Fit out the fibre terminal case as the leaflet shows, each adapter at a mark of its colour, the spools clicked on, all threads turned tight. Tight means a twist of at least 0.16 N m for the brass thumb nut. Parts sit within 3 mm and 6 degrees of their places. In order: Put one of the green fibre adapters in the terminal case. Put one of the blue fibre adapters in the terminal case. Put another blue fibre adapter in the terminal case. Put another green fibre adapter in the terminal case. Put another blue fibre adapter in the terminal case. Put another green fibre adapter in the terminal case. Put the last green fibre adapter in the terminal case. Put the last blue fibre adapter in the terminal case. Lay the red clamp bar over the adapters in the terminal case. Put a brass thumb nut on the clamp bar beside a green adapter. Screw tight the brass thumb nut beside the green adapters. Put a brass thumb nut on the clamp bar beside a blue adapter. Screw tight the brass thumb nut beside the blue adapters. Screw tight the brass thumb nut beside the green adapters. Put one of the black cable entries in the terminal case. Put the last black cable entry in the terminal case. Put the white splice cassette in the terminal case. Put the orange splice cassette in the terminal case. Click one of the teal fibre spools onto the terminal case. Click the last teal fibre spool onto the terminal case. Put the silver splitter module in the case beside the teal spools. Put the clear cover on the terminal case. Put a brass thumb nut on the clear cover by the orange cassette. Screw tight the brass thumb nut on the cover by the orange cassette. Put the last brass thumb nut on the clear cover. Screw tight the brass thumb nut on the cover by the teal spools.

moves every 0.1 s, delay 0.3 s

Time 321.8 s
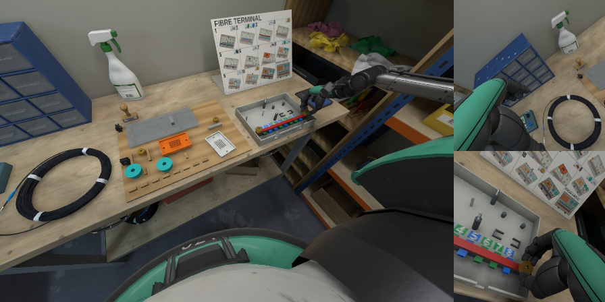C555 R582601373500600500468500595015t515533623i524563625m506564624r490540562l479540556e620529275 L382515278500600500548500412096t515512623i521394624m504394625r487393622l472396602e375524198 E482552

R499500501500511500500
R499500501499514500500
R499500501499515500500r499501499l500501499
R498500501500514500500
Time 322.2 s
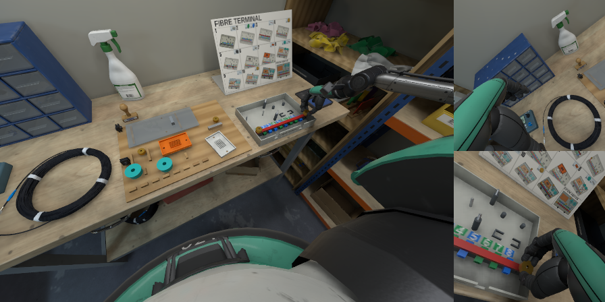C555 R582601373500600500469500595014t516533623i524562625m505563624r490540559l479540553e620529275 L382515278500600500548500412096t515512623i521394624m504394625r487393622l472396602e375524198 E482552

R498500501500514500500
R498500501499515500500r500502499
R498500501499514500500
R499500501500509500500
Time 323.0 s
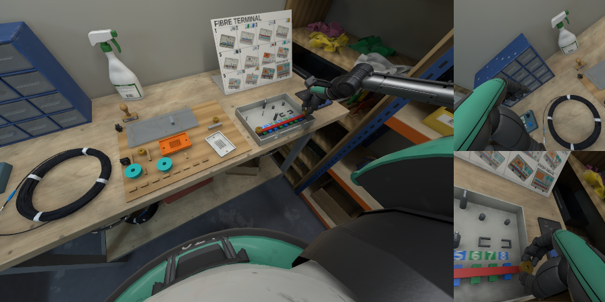C555 R582601374500600500508500600014t516533623i524562624m505563624r490543556l478542551e619530276 L382515278500600500548500412096t515512623i521394624m504394625r487393622l472396602e375524198 E482552

R499500501499507500500
R499500501500509500500
R499500501500508500500
R499500501500505500500
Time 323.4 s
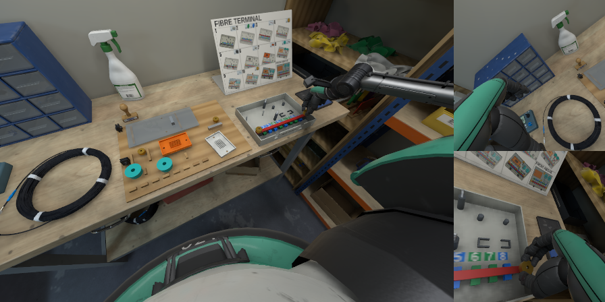C555 R582601374500600500512500599014t516533623i524562624m505563624r490543556l478542551e619530276 L382515278500600500548500412096t515512623i521394624m504394625r487393622l472396602e375524198 E482552

hold
hold
R499500501499504500500
R499500501499507500500
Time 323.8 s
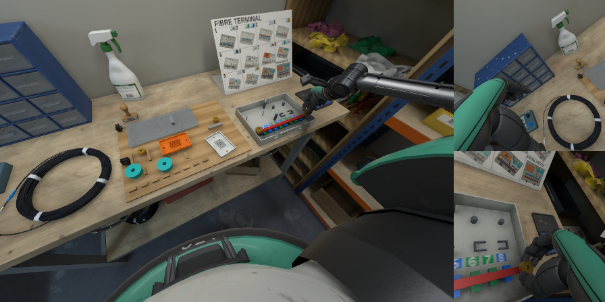C555 R582601374500600501521499598014t516533623i524562624m505563624r490543556l478542551e619531277 L382515278500600500548500412096t515512623i521394624m504394625r487393622l472396602e375524198 E482552

R499500501499508501500
R499500501500508501500
R499500501500505500500i497483493
hold
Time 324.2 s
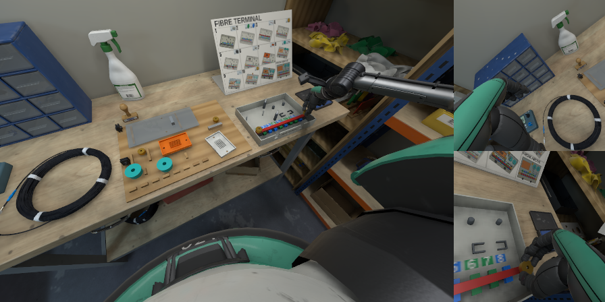C555 R582601374501600500526500596014t516533623i524562624m505563624r490543556l478542551e618532278 L382515278500600500548500412096t515512623i521394624m504394625r487393622l472396602e375524198 E482552

hold
R499500501500504500500
R500500501500507500500
R500500501499508500500
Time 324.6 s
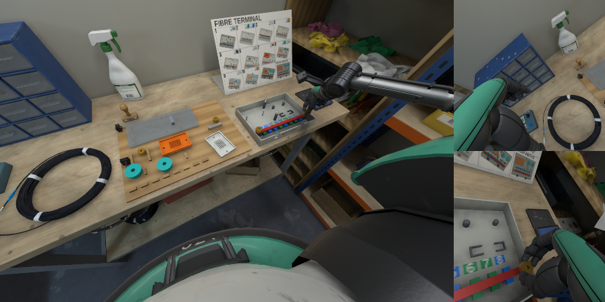C555 R582601374500600501533499594014t516533623i524562624m505563624r490543556l478542551e618533279 L382515278500600500548500412096t515512623i521394624m504394625r487393622l472396602e375524198 E482552

R500500501499508500500
hold
hold
hold
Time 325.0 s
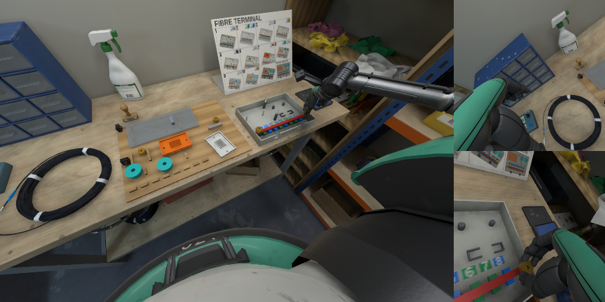C555 R582601374501600500542500591014t516533623i524562624m505563624r490543556l478542551e618534280 L382515278500600500548500412096t515512623i521394624m504394625r487393622l472396602e375524198 E482552

R500500501500504501500m501484492
R500500501500507501500
R500500501500508500500
R499500502499508500500
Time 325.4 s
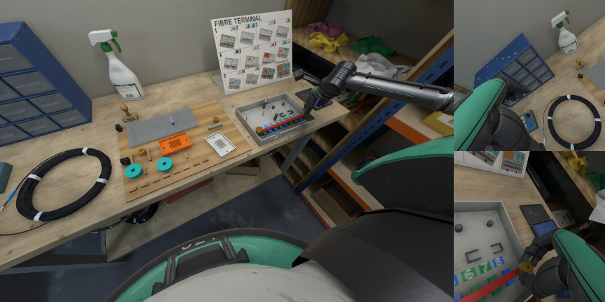C555 R582601374500600500545500590014t516533623i525562624m505563624r490543556l478542551e617535281 L382515278500600500548500412096t515512623i521394624m504394625r487393622l472396602e375524198 E482552

hold
R499500501500502500500
hold
hold
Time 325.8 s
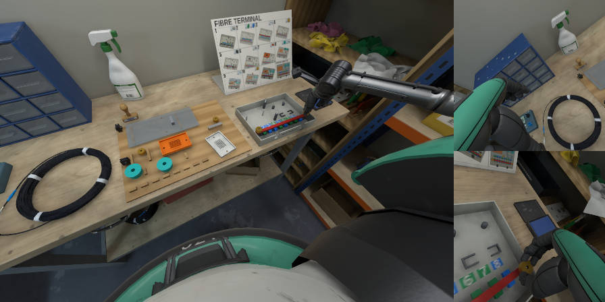C555 R582601374500600500553500585014t515533623i525562624m506563624r490543556l478542551e616536282 L382515278500600500548500412096t515512623i521394624m504394625r487393622l472396602e375524198 E482552

Rt503525490i497487496m499488495
Rt501509498i499496499m500496499
Rt500499500i500501500m500501500
R500500501t500499500i500502500
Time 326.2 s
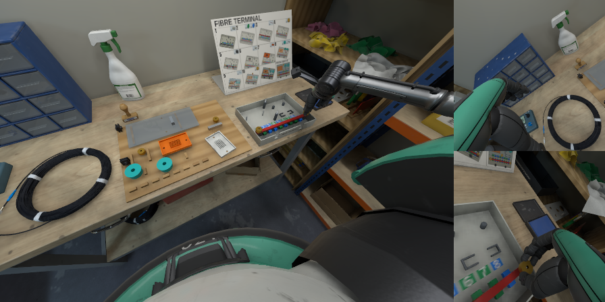C555 R582601374501600500555499584014t515533623i525562624m506563624r490543556l478542551e616536283 L382515278500600500548500412096t515512623i521394624m504394625r487393622l472396602e375524198 E482552

R500500501t501499500i500502500m500502500
Rt501499500i500502500m500502500
Rt501494500i500506500m500506500r500499501l500499501
Rt501492500i499506500m500508500r500499502l500499504
Ri499505501m500505501r500498506l500499503
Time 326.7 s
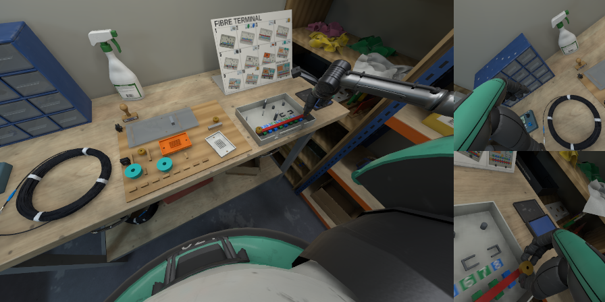C555 R582601374500600500555500584020t515530624i525564625m506566624r490543556l478542551e616536283 L382515278500600500548500412096t515512623i521394624m504394625r487393622l472396602e375524198 E482552

Rt500497501m500501501r500499504l501499505
Rr500498507l501499504
R501499499i499501500r500499505l501499504
R501499499500496500500i499501500r500499503
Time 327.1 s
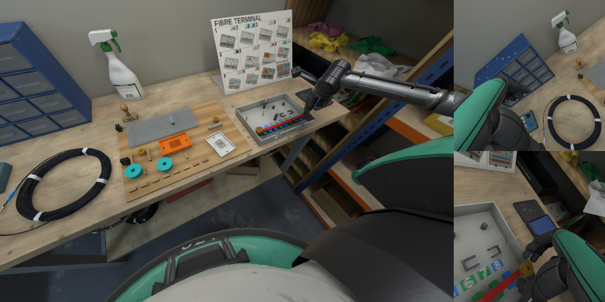C555 R582601374500600500555500584034t516522624i524570625m506573625r490541560l478540554e616536283 L382515278500600500548500412096t515512623i521394624m504394625r487393622l472396602e375524198 E482552

R500499499500480501500r500500502
R500500499500463501500l500500501
R501500498500456500500
R501499499501456500500
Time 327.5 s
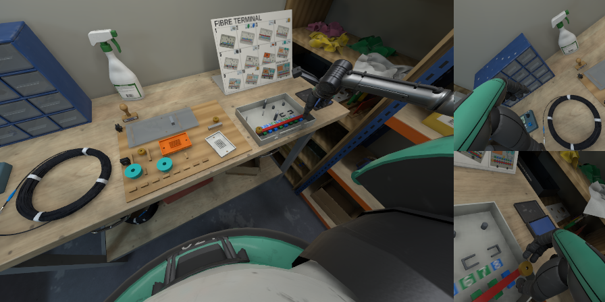C555 R582600374500600500551500586034t515522625i523571625m506571625r490540565l479539559e616536282 L382515278500600500548500412096t515512623i521394624m504394625r487393622l472396602e375524198 E482552

R501500500501459501500
R501500501501462501500
R501499501501466501500
R501499501501478501500
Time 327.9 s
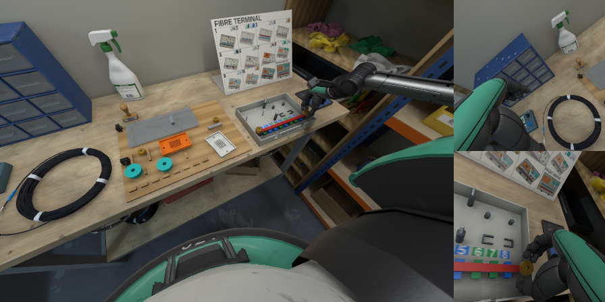C555 R582601373501600499492501600034t515522625i523571625m506571625r490540566l479539560e619530276 L382515278500600500548500412096t515512623i521394624m504394625r487393622l472396602e375524198 E482552

hold
hold
hold
R499500499t500501500i500499500m500499500
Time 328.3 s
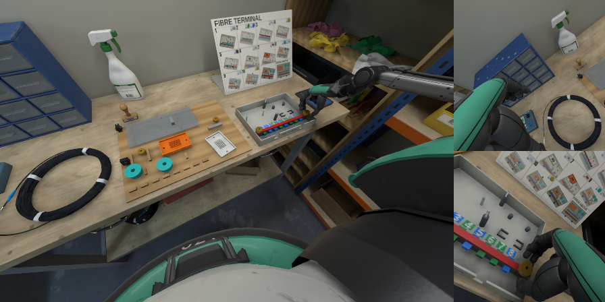C555 R582601373500600500454500589033t515522625i523571625m506571625r490540566l479539560e620530275 L382515278500600500548500412096t515512623i521394624m504394625r487393622l472396602e375524198 E482552

R499501498t500504500i500497500m500497500
Rt499509500i500492500m500492500
Rt499507500m500494500
Rt500511497i500495499m500495498r500500499l500500499
Rt502522492i499491497m500490496r500500497l500500497
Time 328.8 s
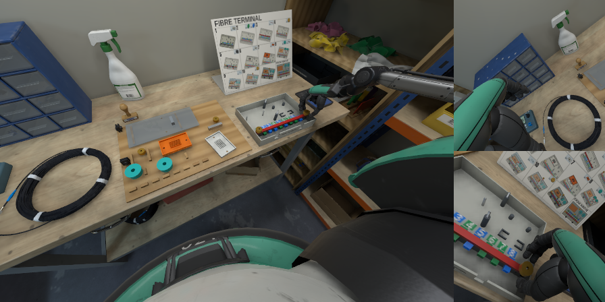C555 R582601373500600500454500589031t516523625i523570625m506570625r490540566l479539560e620529275 L382515278500600500548500412096t515512623i521394624m504394625r487393622l472396602e375524198 E482552

Rt504533484i498485494m499484492l501500497
Rt504534483i498484493m499482491r500500497
Rt504534483i497483493m499480491r500500497l501501498
Rt504533484l501501498
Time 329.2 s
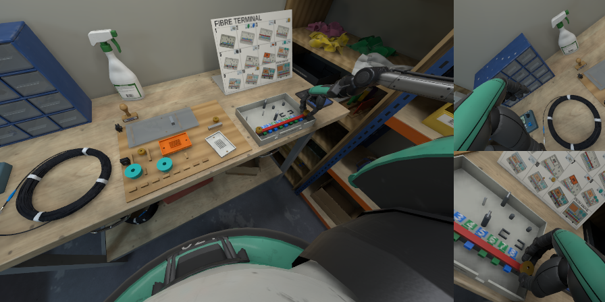C555 R582601373500600500454500589016t515533624i523563625m506565625r490540565l478539559e620529275 L382515278500600500548500412096t515512623i521394624m504394625r487393622l472396602e375524198 E482552

Rr500500497l500500498
R501499500500501500500i498484494r500500497l500500498
R500499500500505500500
R500499500500510500500t503534483m499482492r500501497l500501498
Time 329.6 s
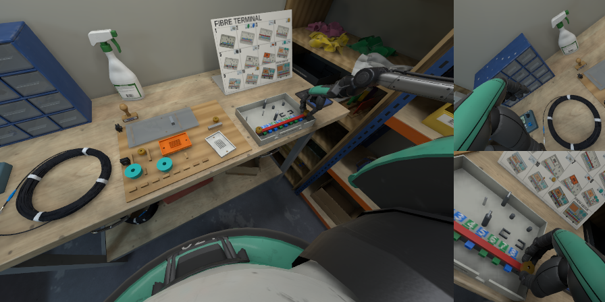C555 R582601373500600500454500589014t515534623i523562624m506565624r490540562l479540556e620529275 L382515278500600500548500412096t515512623i521394624m504394625r487393622l472396602e375524198 E482552

R500499500500513500500
R500499500500513500500
R500499500500513500500t503532484m501482492r499501499l500501499
R500499500500513500500
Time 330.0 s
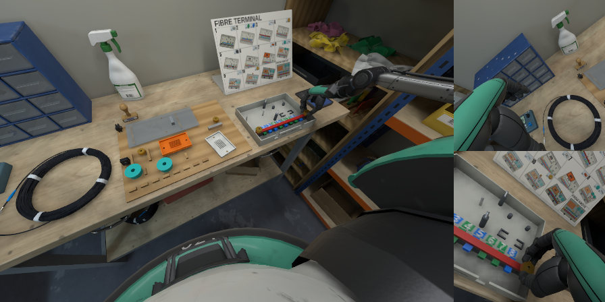C555 R582601373500600500460500592014t516534623i523562624m506564625r490540558l479540553e620529275 L382515278500600500548500412096t515512623i521394624m504394625r487393622l472396602e375524198 E482552

R499499500500514500500
R499499500500514500500t502532484r500502499l500500499
R499499500499513500500
R499499500499513500500
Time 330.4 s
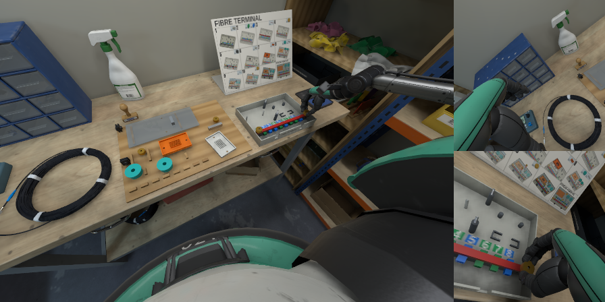C555 R582601373500600500479500598014t516534623i523562624m506565625r490541557l478541552e620529275 L382515278500600500548500412096t515512623i521394624m504394625r487393622l472396602e375524198 E482552

R499499500500513500500t502531485i498485494
R500499500500512500500
R500499500500508500500
Rt503531486i499486495m499482492
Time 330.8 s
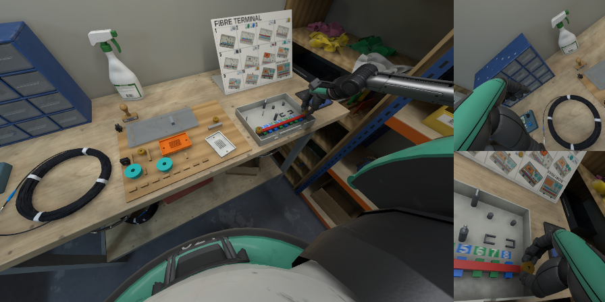C555 R581601373500600500498500600014t515534623i523561624m507565625r490543556l478541551e620529275 L382515278500600500548500412096t515512623i521394624m504394625r487393622l472396602e375524198 E482552

Rt504530486i499487495
hold
R500499499499501500500t504529487i497489496m498483492
R500499499499506500500t503529487
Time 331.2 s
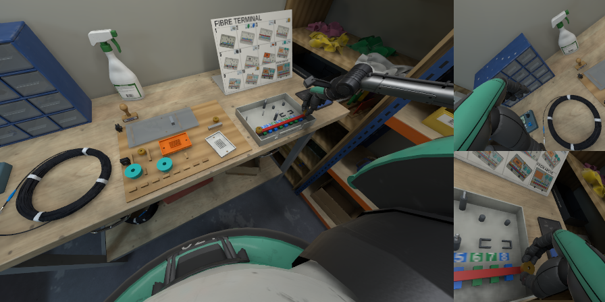C555 R581601373500600501510499599014t514534623i523561624m507565625r490543556l478541551e619530276 L382515278500600500548500412096t515512623i521394624m504394625r487393622l472396602e375524198 E482552

R500499500500510500500
R500500500500508499500
hold
hold
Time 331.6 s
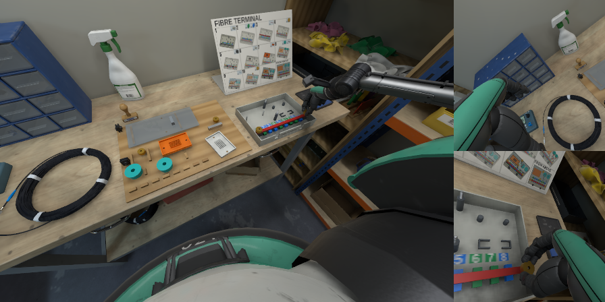C555 R581601373500600500513500599014t514534623i523561624m507565625r490543556l478541551e619530276 L382515278500600500548500412096t515512623i521394624m504394625r487393622l472396602e375524198 E482552

hold
R501500499500506500500
R501500499500511500500t504530486i499487495
R500499499499509500500
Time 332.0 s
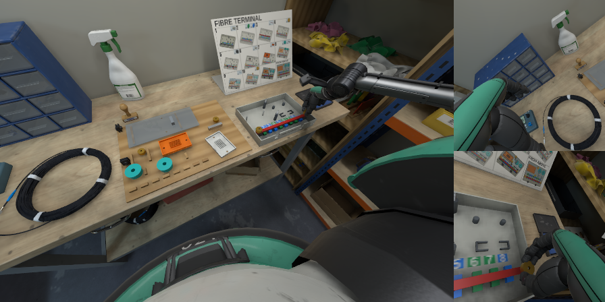C555 R581601374500600500520500598014t514534623i523561624m506565625r490543556l478541551e619531277 L382515278500600500548500412096t515512623i521394624m504394625r487393622l472396602e375524198 E482552

hold
hold
hold
R501500499500506501500
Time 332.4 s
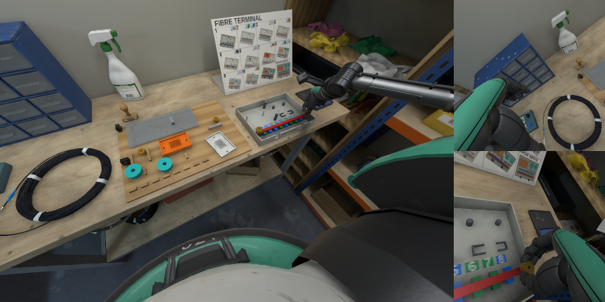C555 R581601373501600500530500595014t514534623i524561624m506565625r490543556l478541551e618533278 L382515278500600500548500412096t515512623i521394624m504394625r487393622l472396602e375524198 E482552

R501500500500511501500
R500500499500509500500
hold
hold
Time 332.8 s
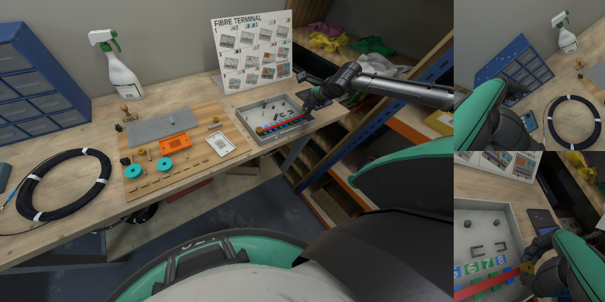C555 R581601373500600500535500594014t515534623i525560624m506565625r490543556l478541551e618533279 L382515278500600500548500412096t515512623i521394624m504394625r487393622l472396602e375524198 E482552

hold
R501500499499505500500
R501500500499510500500
R501500500500509500500
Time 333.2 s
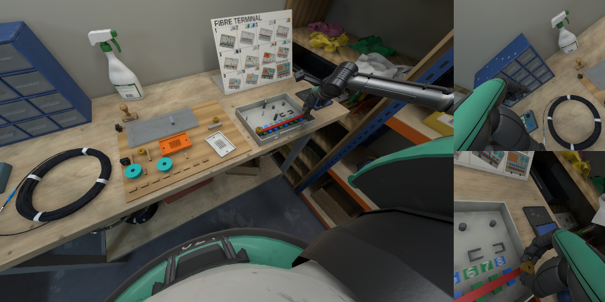C555 R581601373500600501540499591014t515534623i525560624m506565625r490543556l478541551e618534280 L382515278500600500548500412096t515512623i521394624m504394625r487393622l472396602e375524198 E482552

hold
Rt505530486m499482492
hold
R501499499499501500500
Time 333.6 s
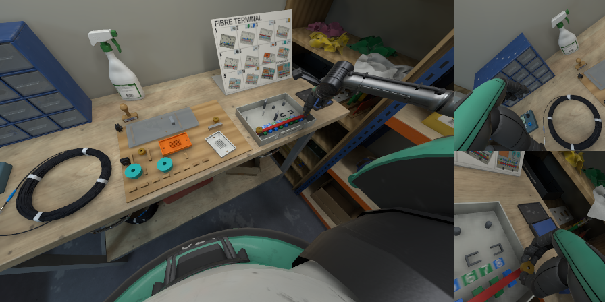C555 R582601374500600501549499587014t515534623i525560624m506565624r490543556l478541551e617536281 L382515278500600500548500412096t515512623i521394624m504394625r487393622l472396602e375524198 E482552

R500499499499506500500
R500499500500510500500
R500499500500508500500
hold
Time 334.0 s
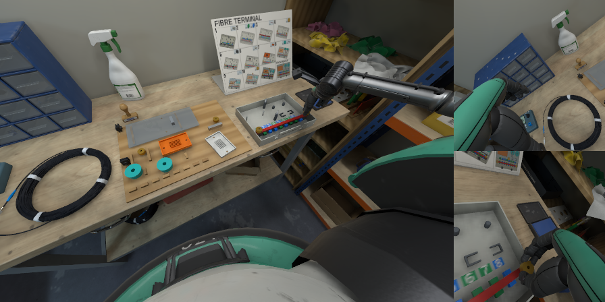C555 R582601374500600500550500587014t516534623i525561624m507565624r490543556l478541551e617536282 L382515278500600500548500412096t515512623i521394624m504394625r487393622l472396602e375524198 E482552

hold
R501499499500506500500
R501499500500511500500e496502507
R500499500500509500500
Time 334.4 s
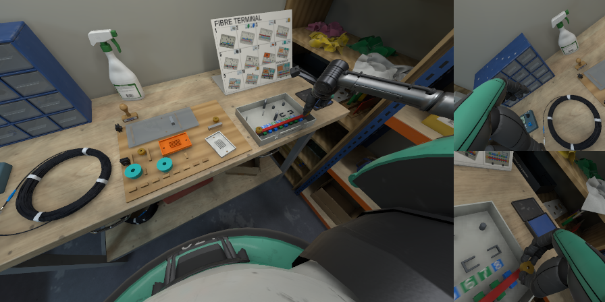C555 R582601374500600500558500582014t516534623i525561624m507565624r490543556l478541551e615538283 L382515278500600500548500412096t515512623i521394624m504394625r487393622l472396602e375524198 E482552

hold
hold
R501499499500506500500
R501499500500511500500
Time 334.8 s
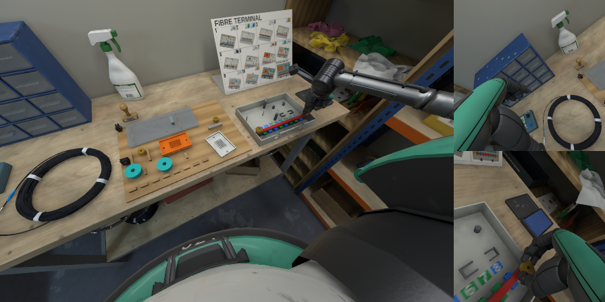C555 R582601374500600500566500575014t516534623i525561624m507564624r490543556l478541551e614538285 L382515278500600500548500412096t515512623i521394624m504394625r487393622l472396602e375524198 E482552

R501499500500509500500
hold
hold
R501499499500503500500t502530486m499484493
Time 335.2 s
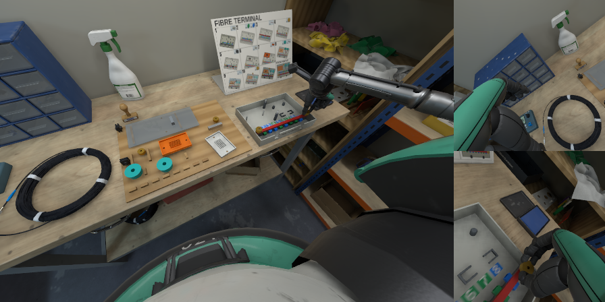C555 R581601374500600500572500570014t517533623i525561624m507564624r490543556l478541551e613539287 L382515278500600500548500412096t515512623i521394624m504394625r487393622l472396602e375524198 E482552

R501499500500506500500
R501499500500507500500
R501499500500507500500
R501499500500505500500
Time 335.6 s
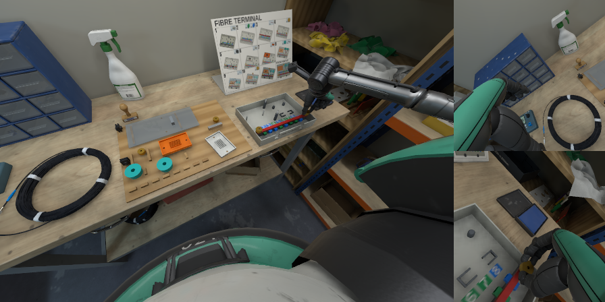C555 R582601374500600500575500566014t517533623i525561624m507564624r490543556l478541551e613540287 L382515278500600500548500412096t515512623i521394624m504394625r487393622l472396602e375524198 E482552

hold
hold
R501499500500506500500
R501499500500511500500
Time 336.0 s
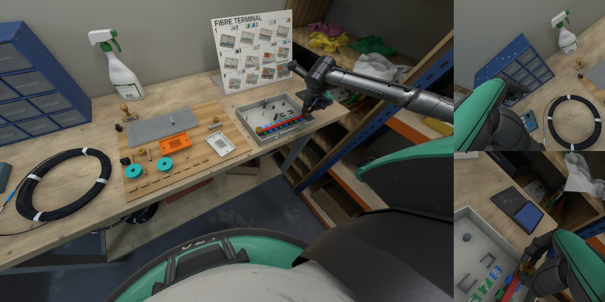C555 R582601374500600500581500559014t516533623i525561624m507564624r490543556l478541551e611542289 L382515278500600500548500412096t515512623i521394624m504394625r487393622l472396602e375524198 E482552

hold
R501499500500503500500
hold
Rt501530487
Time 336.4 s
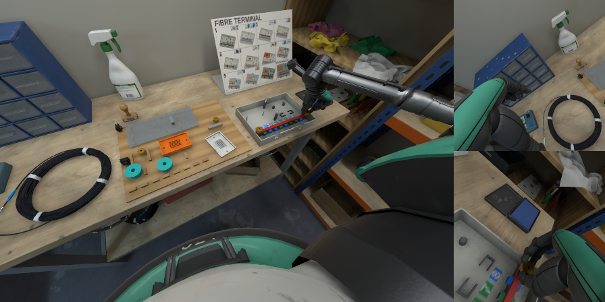C555 R582601374500600500585500553014t516533623i525561624m507564625r490543556l478541551e610543291 L382515278500600500548500412096t515512623i521394624m504394625r487393622l472396602e375524198 E482552

R501499500500501500500
R501499500500506500500
R502499500500510500500
R502499500500508500500
R501499499
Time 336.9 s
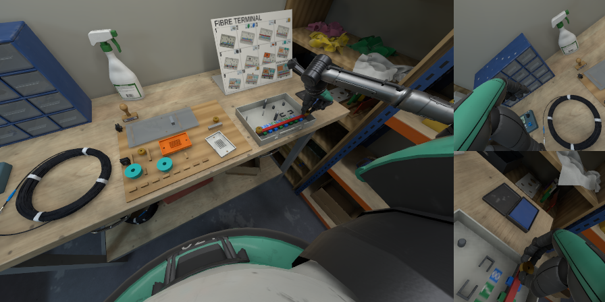C555 R582601374500600500587500550014t516533624i525560624m506564625r490543556l478541551e609543291 L382515278500600500548500412096t515512623i521394624m504394625r487393622l472396602e375524198 E482552

R501499499t502530487i497489496
hold
R501499499500501500500
R502499499500506500500
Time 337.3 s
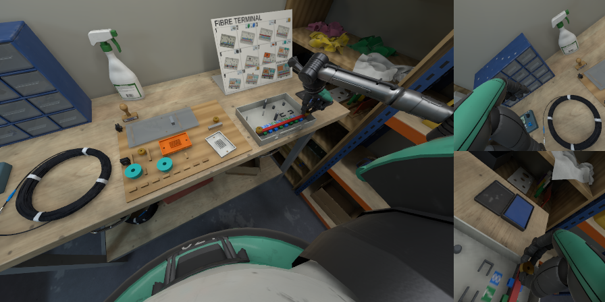C555 R582601374500600500591500541014t515533624i525560624m506564625r490543556l478541551e608544293 L382515278500600500548500412096t515512623i521394624m504394625r487393622l472396602e375524198 E482552

R502499499499510500500t502529487m499485493
R502499499499508499500
Ri498489496
R501499499500501500500
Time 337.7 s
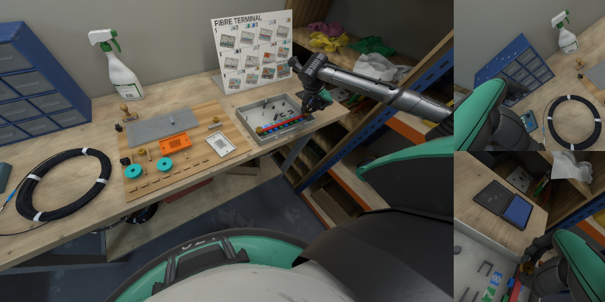C555 R582601374500600501592500540014t515533624i524560624m506564625r490543556l478541551e607545293 L382515278500600500548500412096t515512623i521394624m504394625r487393622l472396602e375524198 E482552

hold
R502499499500501500500m499484493
R502499499500506500500
R502499499500510500500
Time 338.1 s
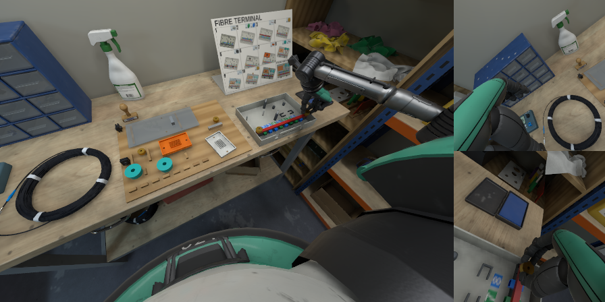C555 R582601374500600500595500531014t515533624i524560624m506564625r490543556l478541551e606546295 L382515278500600500548500412096t515512623i521394624m504394625r487393622l472396602e375524198 E482552

R502499499500508500500
hold
hold
R502498499500506499500
